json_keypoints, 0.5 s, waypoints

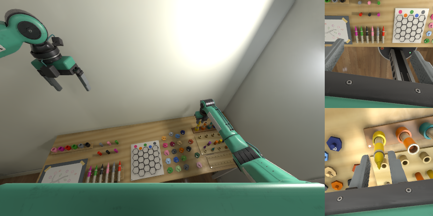R 645 -302 128, 0 0 -100, 17 -99 0, 30. L 502 366 599, 0 0 -100, 0 -100 0, 110. Base. Head 0 49. Camera 134 1 902, 65 0 -76, 0 -100 0
{"right": {"points": [645.2, -301.5, 247.7, 640.7, -277.2, 127.6, 649.2, -326.3, 127.7]}, "left": {"points": [502.3, 366.7, 719.3, 502.1, 301.5, 599.5, 502.0, 431.5, 599.2]}, "base": [0.0, 0.0, 0.000], "head": [-0.002, 0.861]}

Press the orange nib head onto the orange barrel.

{"right": {"points": [625.4, -326.3, 300.2, 620.7, -302.0, 180.2, 629.2, -351.1, 180.2]}, "left": {"points": [502.1, 367.0, 718.9, 501.7, 301.8, 599.1, 501.6, 431.8, 598.8]}, "base": [0.0, -0.1, 0.000]}
